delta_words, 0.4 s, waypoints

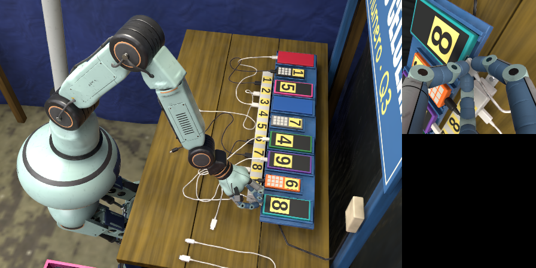R 154 1148 655, 66 73 -19, -70 68 21, 7, tips 0 -8 144, 12 5 147, -12 4 146. Base. Camera 1232, -1 78 62, 100 1 0

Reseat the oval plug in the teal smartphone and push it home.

R left 2 away 1 tipaway 0 close 7t500502499i487495494m512496495 B500500500
